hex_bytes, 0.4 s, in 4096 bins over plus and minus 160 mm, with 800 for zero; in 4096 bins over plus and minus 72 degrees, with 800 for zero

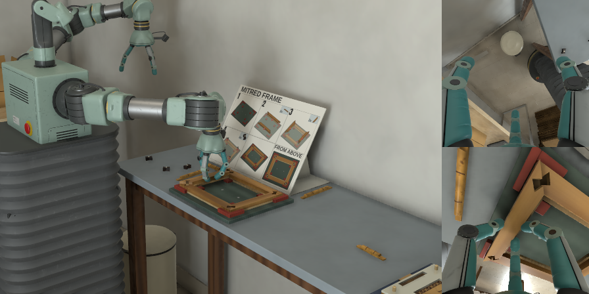R -29 775 1986, -1 100 3, 60 3 -80, 32, tips 0 -30 147, 16 10 146, -20 11 145. L -299 525 2487, 0 100 0, 61 0 -79, 142, tips 0 82 147, 71 -41 147, -71 -41 147. Base. Camera 816, 0 32 95, 100 -1 0

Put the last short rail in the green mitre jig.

7F97F0833800800800E228008008008008008008008008008008047FF800800800000800800800800800800800800800800800800
